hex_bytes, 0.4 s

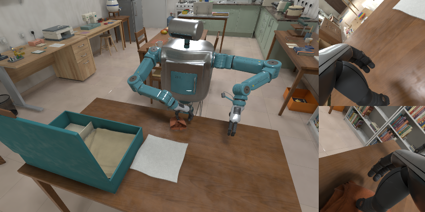R 142 748 849, 10 99 0, 99 -10 2, 52, tips 15 12 124, 21 78 125, 4 79 126. L 377 690 693, 0 100 0, 32 0 95, 64, tips 15 -7 124, 21 -86 125, 4 -86 126. Base. Camera 1592, -1 60 80, 100 2 0

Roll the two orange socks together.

8008558147437F67FE6FF8027F580780080D800800800800800800800800800800543800800800800800800800800800800800800
